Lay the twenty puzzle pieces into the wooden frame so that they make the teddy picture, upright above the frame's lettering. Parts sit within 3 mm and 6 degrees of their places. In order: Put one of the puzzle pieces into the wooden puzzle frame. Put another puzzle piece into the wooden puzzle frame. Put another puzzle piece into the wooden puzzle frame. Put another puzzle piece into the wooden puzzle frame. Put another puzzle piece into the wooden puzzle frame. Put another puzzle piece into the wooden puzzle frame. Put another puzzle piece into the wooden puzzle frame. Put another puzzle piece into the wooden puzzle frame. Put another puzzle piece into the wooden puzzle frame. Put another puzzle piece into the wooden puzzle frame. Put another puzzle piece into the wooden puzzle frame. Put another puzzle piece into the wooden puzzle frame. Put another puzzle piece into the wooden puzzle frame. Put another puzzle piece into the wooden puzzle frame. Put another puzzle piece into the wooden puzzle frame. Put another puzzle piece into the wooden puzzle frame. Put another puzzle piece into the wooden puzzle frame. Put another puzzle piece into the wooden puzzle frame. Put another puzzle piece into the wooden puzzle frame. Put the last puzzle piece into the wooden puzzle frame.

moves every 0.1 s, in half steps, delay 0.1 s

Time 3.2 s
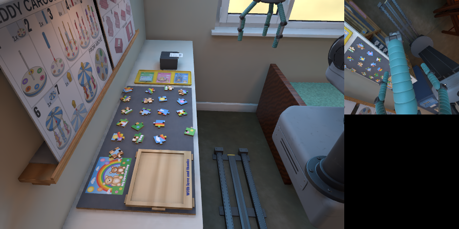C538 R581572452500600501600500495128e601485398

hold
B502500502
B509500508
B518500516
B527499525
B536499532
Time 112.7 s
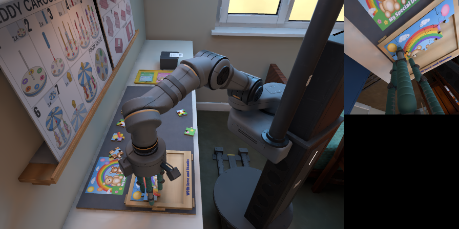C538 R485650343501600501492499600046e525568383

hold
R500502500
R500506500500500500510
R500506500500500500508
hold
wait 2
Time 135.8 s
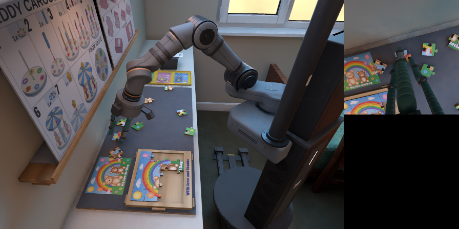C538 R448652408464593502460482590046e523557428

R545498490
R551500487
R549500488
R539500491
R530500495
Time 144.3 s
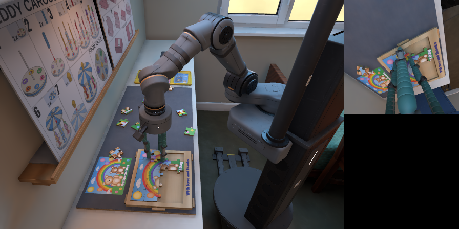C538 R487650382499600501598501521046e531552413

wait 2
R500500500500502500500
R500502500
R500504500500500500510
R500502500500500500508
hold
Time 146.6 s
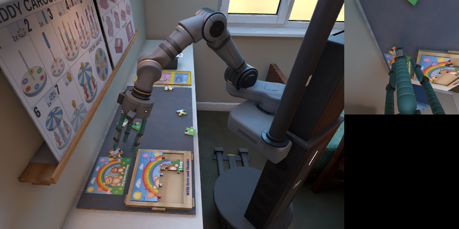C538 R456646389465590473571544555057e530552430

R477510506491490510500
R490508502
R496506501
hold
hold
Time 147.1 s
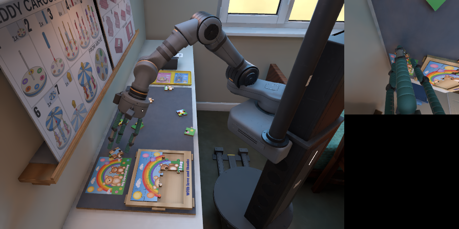C538 R451648390462586467565550557057e527556435

hold
hold
R500504498
R497508496
R497510494
R495510495
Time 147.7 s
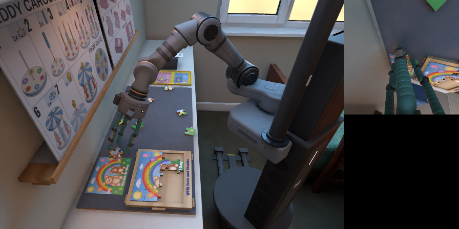C538 R451649390462586467565551557057e527557435

R495508497
R498506498500500500484
R500504498
hold
R500502500
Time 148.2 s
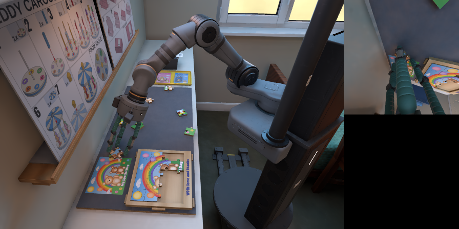C538 R450651389462586467565551557053e525558434

hold
hold
R506500509
R515498518500500500505
R527498528
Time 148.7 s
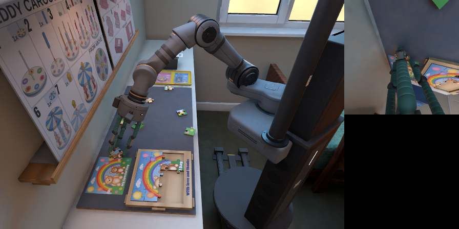C538 R450651390462586467565551557046e526558434

R534500535
R540500542
R544500545
R542500542
R537500538
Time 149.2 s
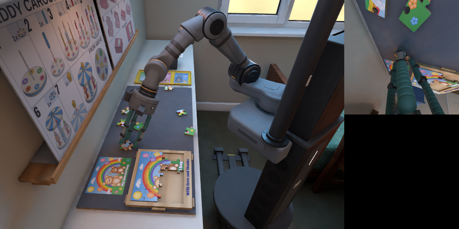C538 R460651400461586467565551557047e533554442

R527500530
R520500521
R512502512
R507500505500500500511
hold
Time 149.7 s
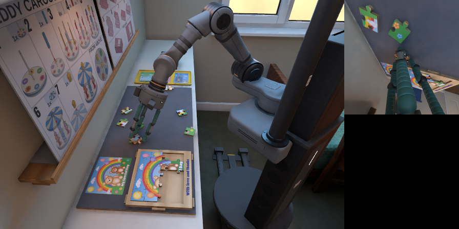C538 R467651407462586467565551557047e539552448

hold
hold
hold
hold
R500492500
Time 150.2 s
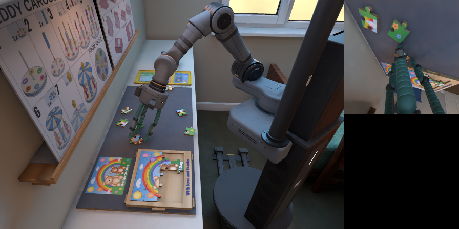C538 R467651407461586467565551557058e539551448

R500482500
R500478500
R500478500502498498500
R498484498505490495500
R497492494509480490500
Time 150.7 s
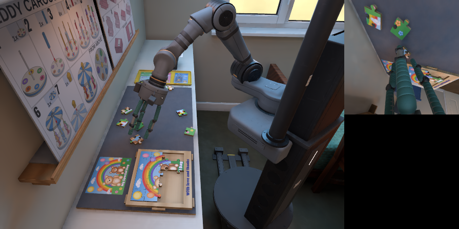C538 R467646407463587467564550558058e541549448

R497500492516468485500
R497504492521460482500
R495508493525456482500
R495508495528454483500
R497508494530452487500
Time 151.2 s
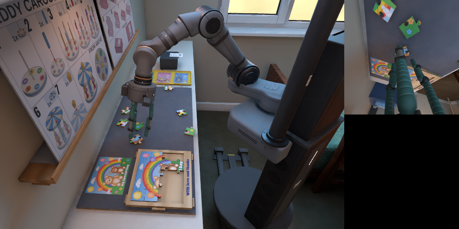C538 R466646406486596475545528585058e530553442

R497508494531454491500
R497510494527462493500
R495512497521468494500
R497514496516478497500
R498514498510488500500
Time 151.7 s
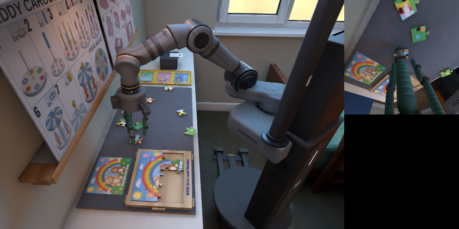C538 R465649405499600497512504599058e519561429

R500508500504494501500
R500504500
R500502500500500500500
hold
hold
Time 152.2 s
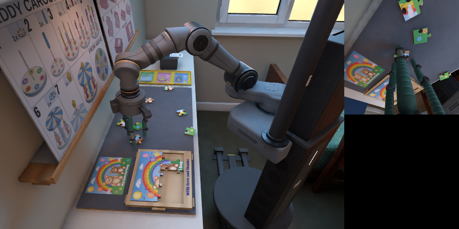C538 R465651405499600500508500600058e518562426

hold
R500506500
R500510500500500498500
R500512500
R500510498
hold
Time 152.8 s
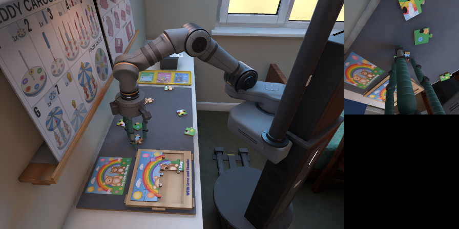C538 R465653405500600500508500600058e517563426

R500500500
R500500500500500500483
hold
R500500500
hold
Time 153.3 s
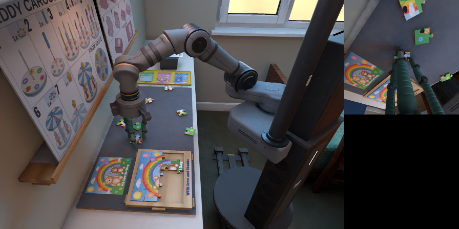C538 R465653404500600500508500600047e517563426

hold
hold
R500498500
R500494500500500500490
R500488500
R500482500
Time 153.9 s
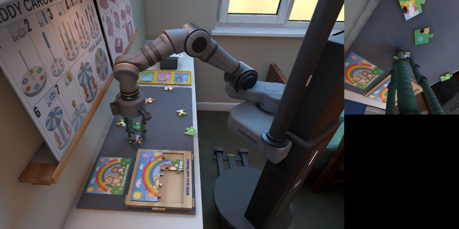C538 R465653404500600500508500600046e517563426

R500480500
R500488500
hold
hold
R505496495500490500500
